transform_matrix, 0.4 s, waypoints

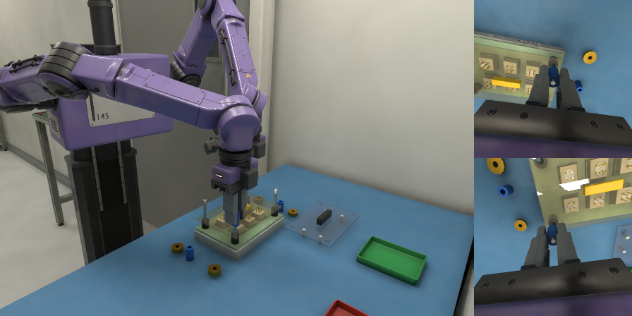R 593 33 100, 0 0 -100, -15 99 0, 17. L 478 172 99, 0 0 -100, -16 99 0, 17. Base. Camera 1050 -369 457, -70 62 -35, 66 75 1
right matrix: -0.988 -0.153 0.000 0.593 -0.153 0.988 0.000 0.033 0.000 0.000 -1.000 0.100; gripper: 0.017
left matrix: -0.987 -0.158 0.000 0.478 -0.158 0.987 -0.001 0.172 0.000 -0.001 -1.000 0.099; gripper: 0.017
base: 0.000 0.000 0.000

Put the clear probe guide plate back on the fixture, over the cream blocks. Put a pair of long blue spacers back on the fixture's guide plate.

right matrix: -0.988 -0.153 0.000 0.593 -0.153 0.988 0.001 0.033 0.000 0.001 -1.000 0.080; gripper: 0.011
left matrix: -0.987 -0.158 0.002 0.478 -0.158 0.987 -0.001 0.172 -0.002 -0.001 -1.000 0.080; gripper: 0.011
